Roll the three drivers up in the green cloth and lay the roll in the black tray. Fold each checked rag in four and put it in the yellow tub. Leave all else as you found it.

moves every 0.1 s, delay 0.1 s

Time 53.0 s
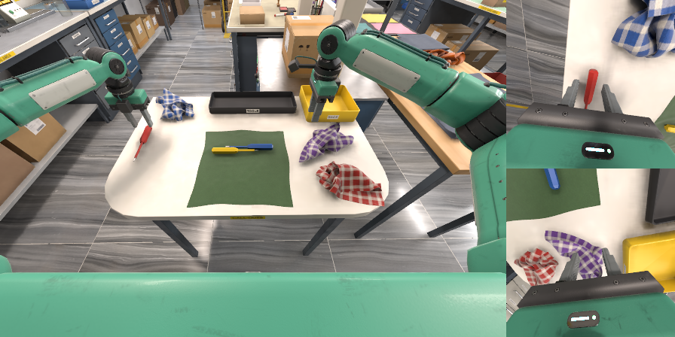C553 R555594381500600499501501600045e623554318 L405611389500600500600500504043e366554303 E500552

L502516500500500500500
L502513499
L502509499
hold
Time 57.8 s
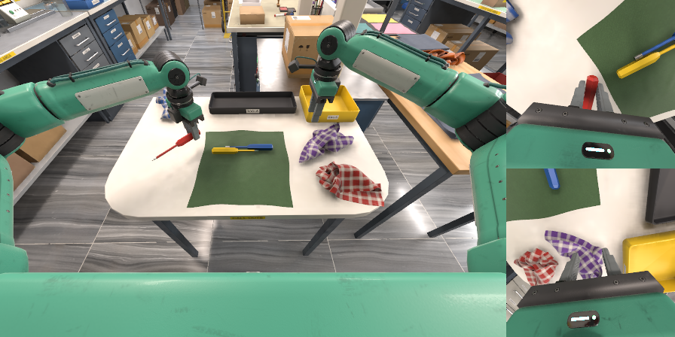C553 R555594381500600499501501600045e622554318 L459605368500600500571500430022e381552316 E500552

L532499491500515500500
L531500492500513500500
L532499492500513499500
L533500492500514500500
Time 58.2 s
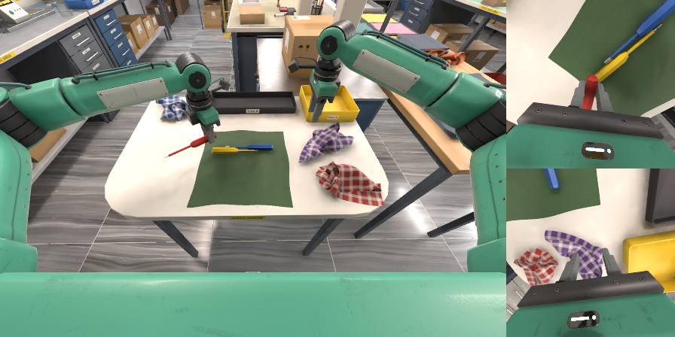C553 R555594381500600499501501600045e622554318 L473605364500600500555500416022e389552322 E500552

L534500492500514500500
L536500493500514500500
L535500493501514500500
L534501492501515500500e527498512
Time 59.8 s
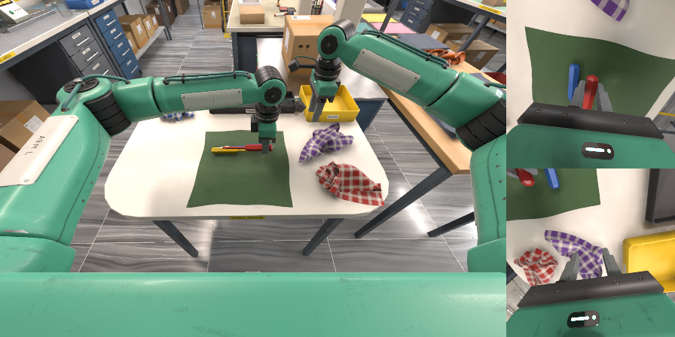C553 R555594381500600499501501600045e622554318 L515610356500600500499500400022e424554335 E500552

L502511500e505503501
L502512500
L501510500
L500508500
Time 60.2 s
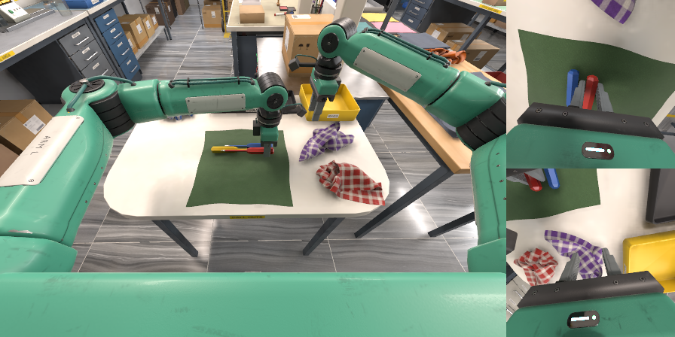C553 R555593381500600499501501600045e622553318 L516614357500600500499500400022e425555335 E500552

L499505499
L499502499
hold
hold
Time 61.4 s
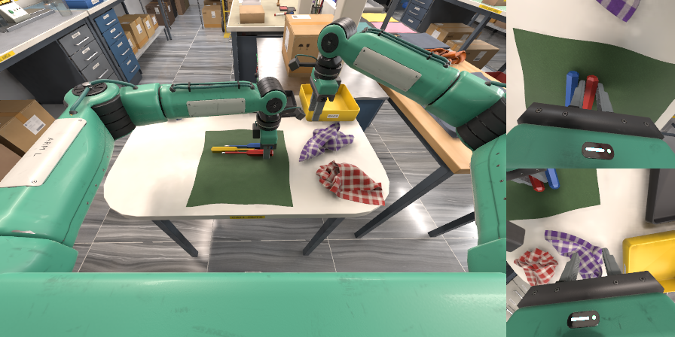C553 R555593381500600499501501600045e622553318 L516616357500600500500500400022e425556335 E500552

L499500499500500500507
hold
hold
hold
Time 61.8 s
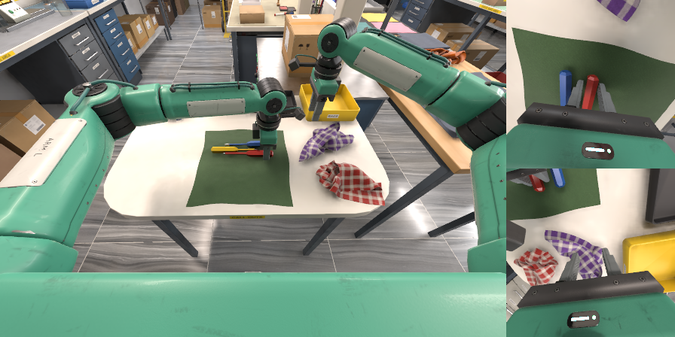C553 R555593381500600499501501600045e622553318 L516616357500600500500500400029e425556335 E500552

hold
hold
L499494499
L499488499
L498483499
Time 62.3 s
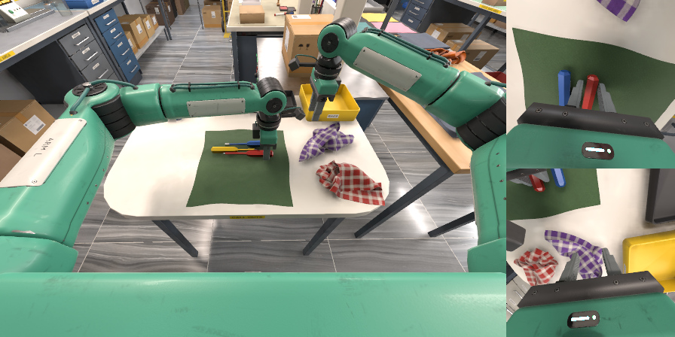C553 R555593381500600499501501600045e622553318 L516615357500600500500500400029e425555335 E500552

L498480499
L498481499
L497485500
L492493501
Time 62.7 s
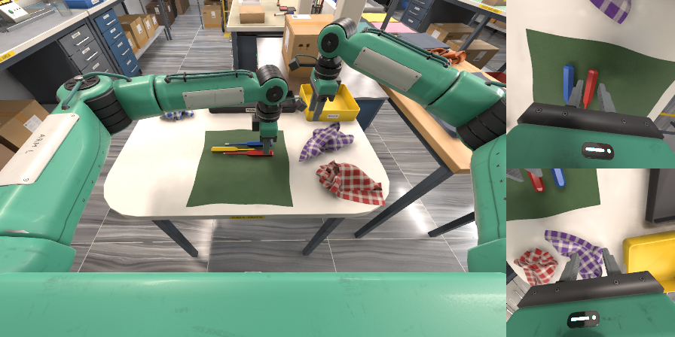C553 R555593381500600499501501600045e622553318 L515607357500600500500500400029e424552335 E500552

L487497504500500500503
L479499509
R498499499 L471500514
R494501499 L464500517e476500494
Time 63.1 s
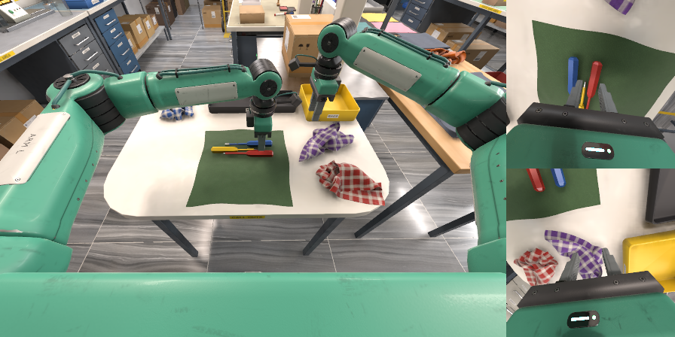C553 R555593381500600499501501600045e622553318 L509606360500600500499500400032e417552333 E500552

R487503500500500500497 L460500520500500500503e472499492
R478507501 L457500522e472501491
R470510502 L456500522e474502491
R465513502 L457501522e477502491
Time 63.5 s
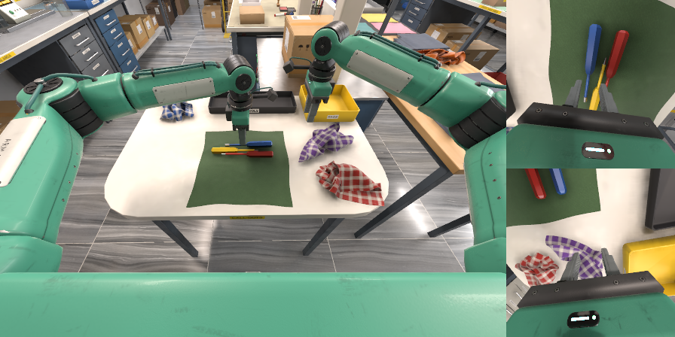C553 R548596381500600499501501600042e616555321 L492607370500600500499500400035e405553330 E500552

R463514502 L459500522500500500504e479501491
R463516502 L463500519e484501493
R466515502 L468500517
R474514501 L477500512
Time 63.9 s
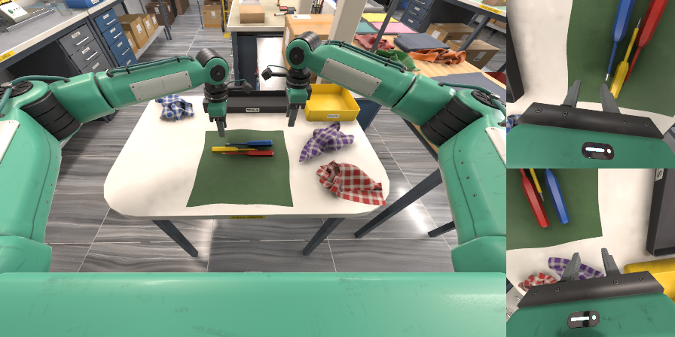C553 R533602383500600499501501600042e605558327 L476607379501600499499499400039e397552326 E500552

R481514500 L484501508
R489513500 L491503505
R494512499 L496505503
R497512499 L499508501
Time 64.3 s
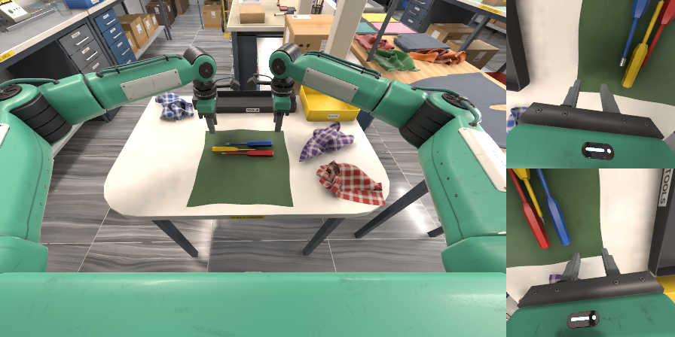C553 R525608383500600499501501600042e601561329 L470609383501600500500500400039e395553325 E500552

R498513499 L499511500
R498512499 L499512500
R498510499 L499511501
R499507499 L500509500
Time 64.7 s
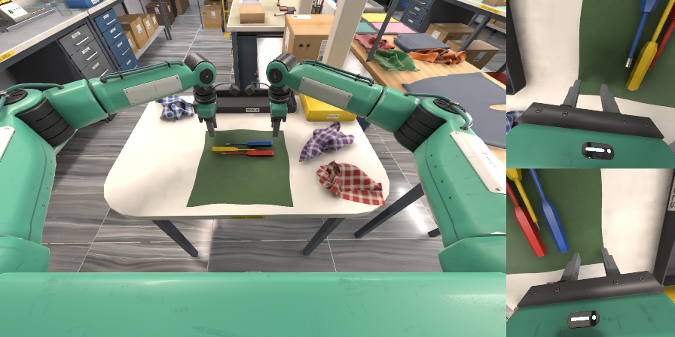C553 R524614383500600499501501600042e600564329 L469613383501600500500500400039e395556325 E500552

R500505499 L500506499
L500502499
hold
hold
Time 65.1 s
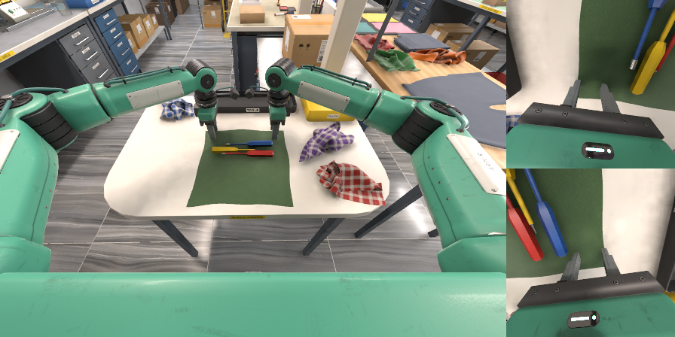C553 R524616383500600499501501600042e600565329 L469616384501600500500500400039e395557325 E500552

hold
hold
hold
R501499499 L501499499
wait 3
R500501498 L500500499
R500503498 L500502499
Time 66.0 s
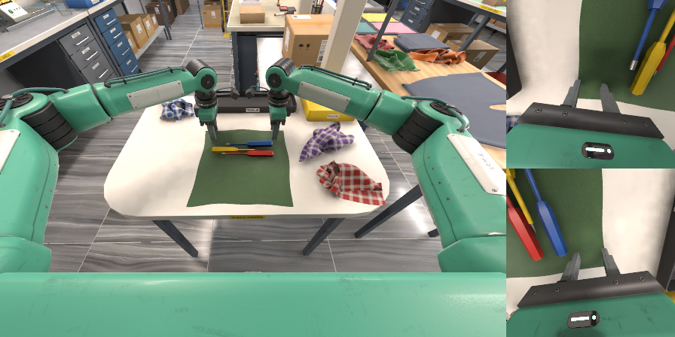C553 R524616383500600499501501600042e600565328 L469616384501600500500500400039e396557325 E500552

R500504498 L501504499
R501503498 L501503499
L500501499
R500500499
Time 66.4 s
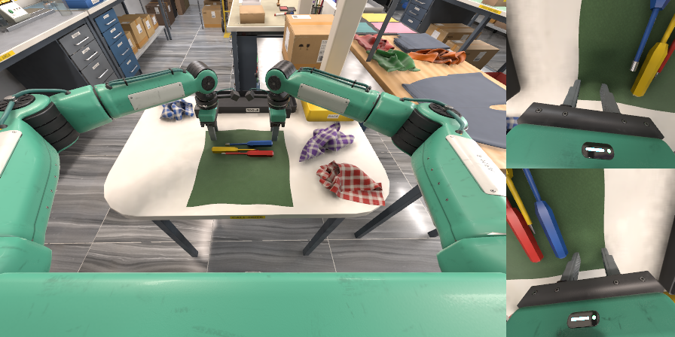C553 R524618383500600499501501600042e600566328 L469617384501600500500500400039e396558325 E500552

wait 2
R500501499
R501502499
L500500499
L500500499500500501500
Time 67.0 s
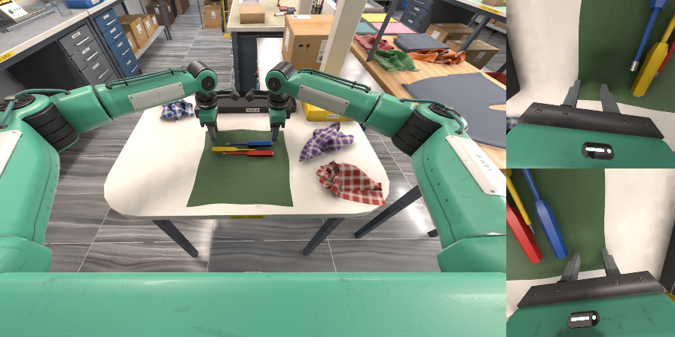C553 R524618383500600500501500600042e600566328 L469617384501600500500500400039e396558325 E500552

R500501499500500500497
hold
hold
hold
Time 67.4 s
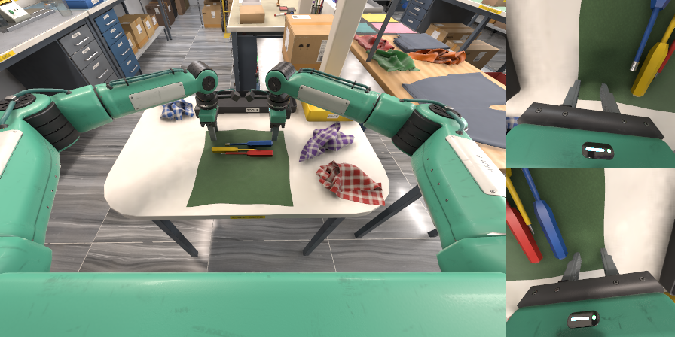C553 R524618383500600500501500600039e600566328 L469617384500600500500500400039e396557325 E500552

hold
R501501498500500500495 L500500498500500500495
R501501497500500500490 L500500497500500500490
R500501496 L500500496
R500501496499500500495 L500500496500500500495
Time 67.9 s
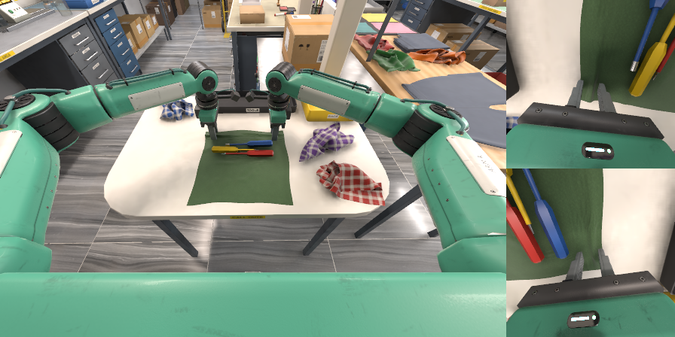C553 R524618382500600500500500600029e601566328 L469617383500600500500500400029e396557325 E500552

R500501496 L500500496
R501502496500500500495 L500500496500500500495
R501501496 L500500496
R501501496500500500494 L500500496500500500495
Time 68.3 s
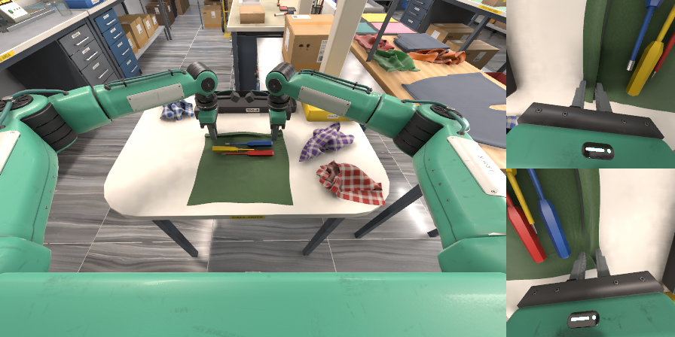C553 R524618381500600500500500600019e602566328 L469617382500600500500500400019e395558325 E500552

R500501496 L500500497
R500502496499500500496 L500500497500500500496
R500502496 L500500496
R501501496500500500497 L500500496500500500497
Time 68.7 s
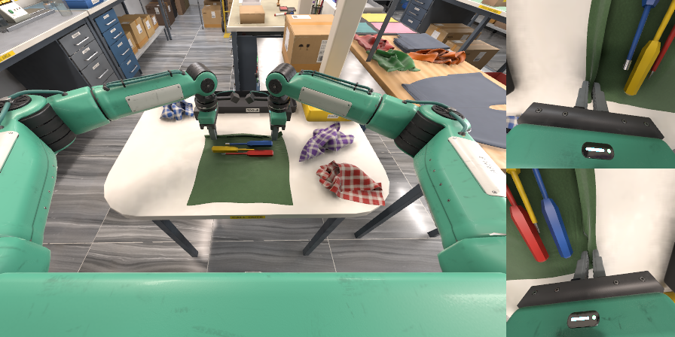C553 R524618380500600500500500600009e602566328 L469617381500600500500500400010e394558325 E500552

R501501496 L501500496
R500501496 L500500496e500499500
R500501496 L500500496e500498500
R500501496 L500500497
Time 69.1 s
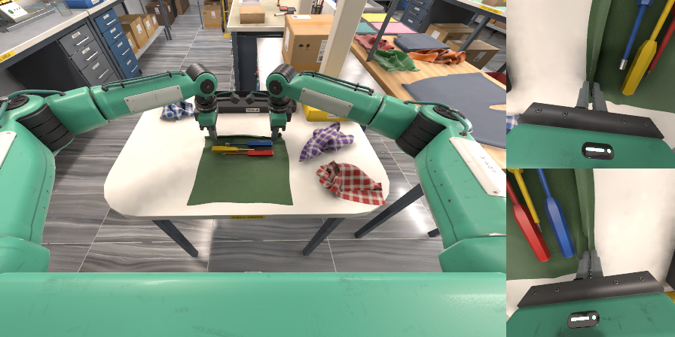C553 R524618379500600500500500600003e603566327 L469617379500600500499500400008e393557324 E500552

hold
hold
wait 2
R501499498501500500500 L500498499501500500500
R501496498502500500500 L500495498503500500500
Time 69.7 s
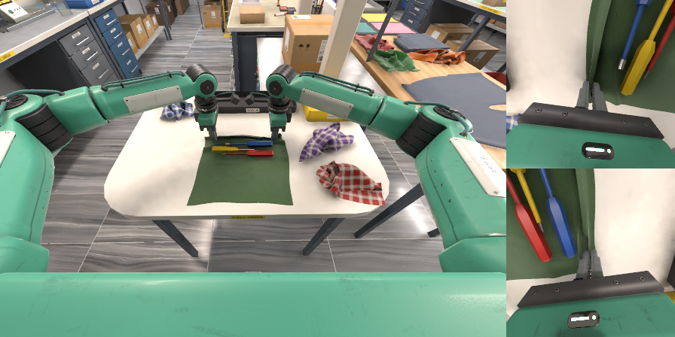C553 R524618379500600500500500600003e603566327 L469617379500600500499500400008e393557324 E500552

R501492498504501500500e503493500 L500491498505500500500
R500488498506500500500 L500488498506500500500
R500487499507500500500 L501487497506500500500
R500487499506500500500 L500487498506500500500
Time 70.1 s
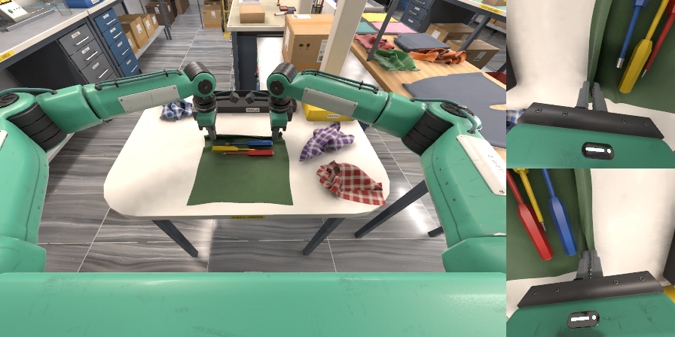C553 R524614378500600507500493600003e605563327 L469613379500600507500507400008e391555323 E500552

R500490499505500500500 L500490498505500500500
R500493499503500500500 L500492499504500500500
R500496499
hold
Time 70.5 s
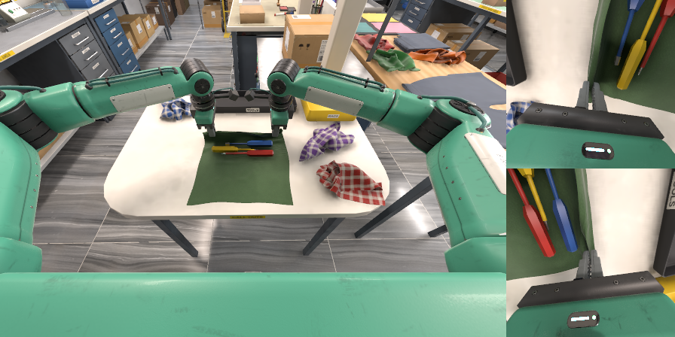C553 R524611378500599513500487599003e606562326 L469610378500599514500514401008e389553322 E500552

hold
hold
R501499499
R501498498501500500500 L501498498501500500500
R500497497503500500500 L501497496502500500500
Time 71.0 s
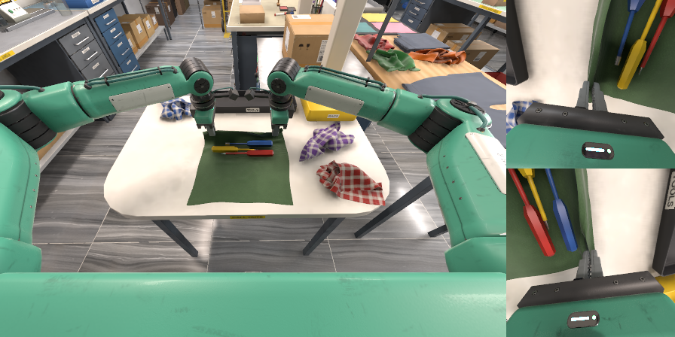C553 R524611378500599514500486599003e607562326 L469610378500599514500514401008e389553322 E500552

R500496495505500500500 L500496494504500500500
R500494492506500500500 L500495492507500500500
R500493490508500500500 L501494490509500500500
R500493488510500500500 L501493489510500500500e491495494
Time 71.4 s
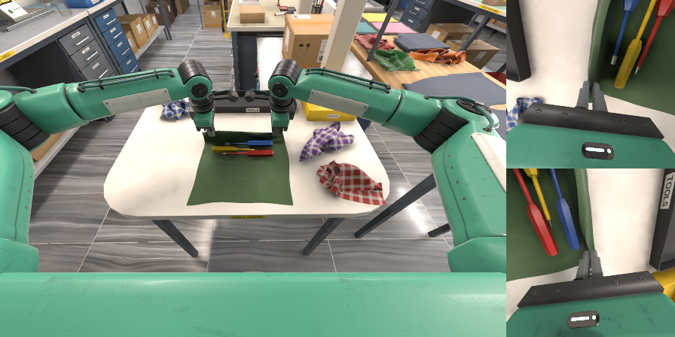C553 R524608375500597525500475597003e609561325 L469608375500597525500525403007e386553320 E500552

R500493488511500500500 L501494488510500500500
R500494488510500500500 L500495488510500500500
R500496488510500500495 L501496489510500500500
R500498489510500500500 L500497490510500500500
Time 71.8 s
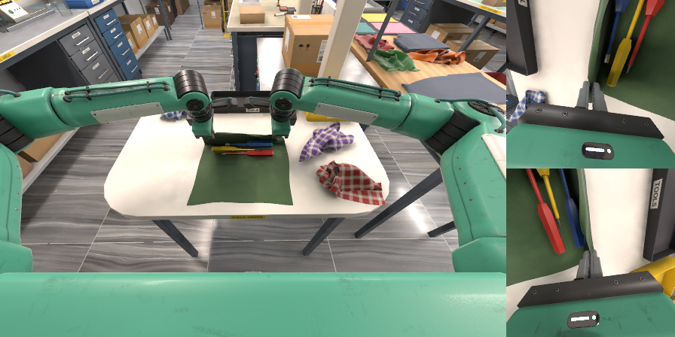C553 R524607370500592539500461592002e613560323 L469606370500592539500539408007e382552317 E500552

R500500488510500500500 L501498489511500500500
R500500488511500500500 L501499488511500500500
R500500488512500500500 L500500488511500500500
R500500487511500500500 L500500488511500500500
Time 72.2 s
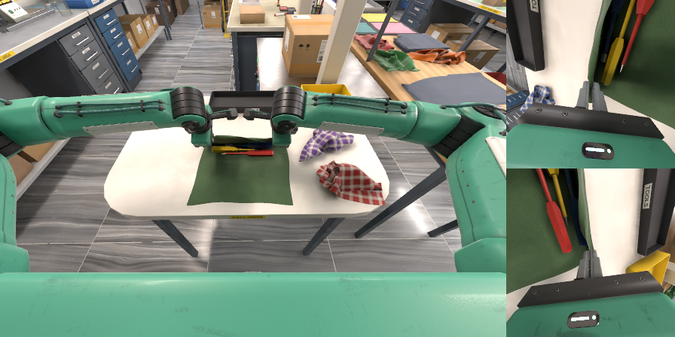C553 R524607366500585552500448585002e616562322 L469606367501585552500552415007e379553315 E500552

R500500488511500500500 L501500489511500500500
R501500489510500500500 L500500489510500500500
R501501489509501500500e502502499 L500500490509500501500
R500501489508501500500e500503500 L500500490508500501500
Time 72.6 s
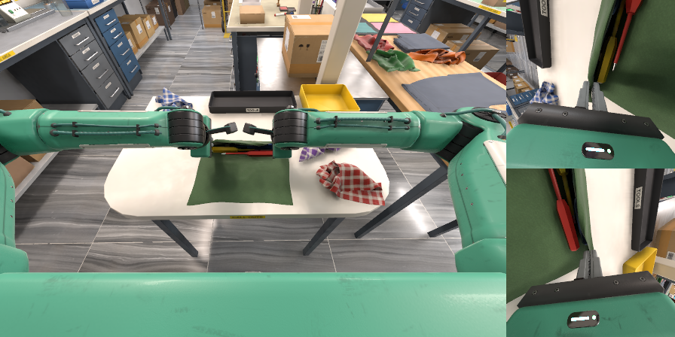C553 R524608361501577564501436577002e617563321 L469607362500576564500564424007e377555313 E500552

R500502488508500500500e499504500 L501501489508500500500
R500503488508500499500 L500502489507500500500e499505499
R500502489507500499500 L500501490507500500500e501503500
R500502490506500500500 L501501491507500500500
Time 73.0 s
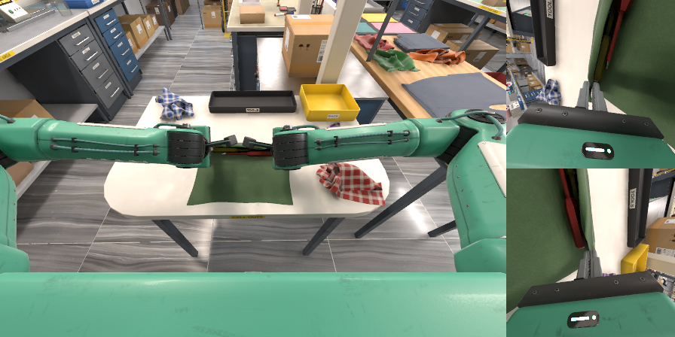C553 R524608357501569572500428569002e616565321 L469607358500569573500573431007e377557313 E500552

R501502492505500500500 L501502492505500500500
R500501494504500500500 L501500495503500500500
L500500497502500500500
R500500498501500500500 L500500498
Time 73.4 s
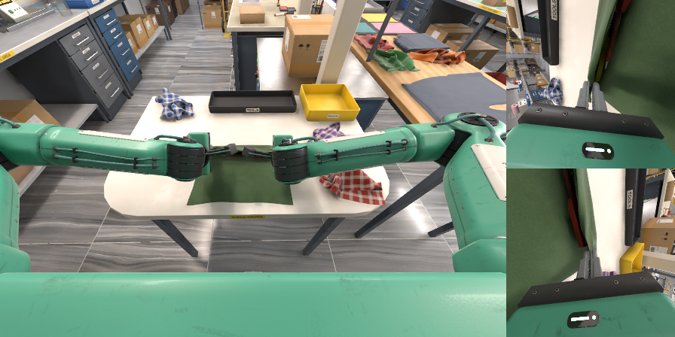C553 R524609355501565576500424565002e615566321 L469608356501565576500576435007e377559313 E500552

hold
hold
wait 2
R500500498 L500500498
R500501496501500500500 L500501496501500500500
